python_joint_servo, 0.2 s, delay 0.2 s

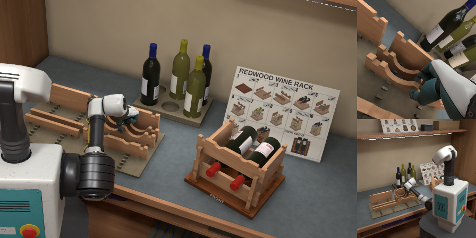R joints 38 -3 80 -18 -78 22, 632 -251 66, 5 -2 -100, 92 -39 5, 11, tips 15 28 124, 15 65 125, 7 43 74, -10 40 66, -22 39 59. Torso joints 326. Base. Camera -850 -251 1262, 79 -11 -61, -7 -99 10
arm.servo_j([0.663, -0.055, 1.389, -0.320, -1.354, 0.385])
arm.gripper.move(0.011)
arm.move_thumb(0.015, 0.028, 0.124)
arm.move_index(0.015, 0.065, 0.125)
arm.move_middle(0.007, 0.043, 0.074)
arm.move_ring(-0.010, 0.040, 0.066)
arm.move_little(-0.022, 0.039, 0.059)
torso.move(0.326)
base.move(0.000, 0.000, 0.000)

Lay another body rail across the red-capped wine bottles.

arm.gripper.move(0.000)
arm.move_thumb(0.015, 0.036, 0.124)
arm.move_index(0.016, 0.057, 0.125)
arm.move_little(-0.021, 0.039, 0.059)
